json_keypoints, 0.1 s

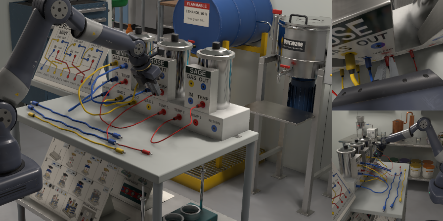R 682 -75 125, 53 0 -85, 0 -100 0, 11. Base. Camera -716 -1407 703, 70 64 -32, 68 -73 2
{"arm": {"points": [618.5, -75.2, 226.6, 682.5, -59.6, 125.0, 682.4, -91.0, 125.0]}, "base": [0.0, 0.0, 0.000]}

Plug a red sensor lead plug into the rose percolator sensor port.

{"arm": {"points": [628.6, -76.0, 227.6, 693.2, -66.1, 126.5, 693.2, -86.1, 126.5]}, "base": [-0.1, 0.0, 0.000]}
